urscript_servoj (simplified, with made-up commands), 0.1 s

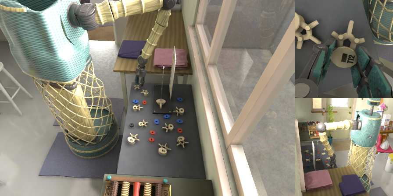R joints 107 54 -11 125 41 17 -74, 234 -478 43, -24 8 -97, 33 94 0, 41. Torso joints 818. Base. Camera -928 -954 1171, 65 22 -72, 33 -95 0
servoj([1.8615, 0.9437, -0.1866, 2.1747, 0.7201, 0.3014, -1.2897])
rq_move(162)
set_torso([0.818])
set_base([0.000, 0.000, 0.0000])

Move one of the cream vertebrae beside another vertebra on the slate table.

servoj([1.8230, 0.9290, -0.1657, 2.1519, 0.7305, 0.2819, -1.2872])
rq_move(171)
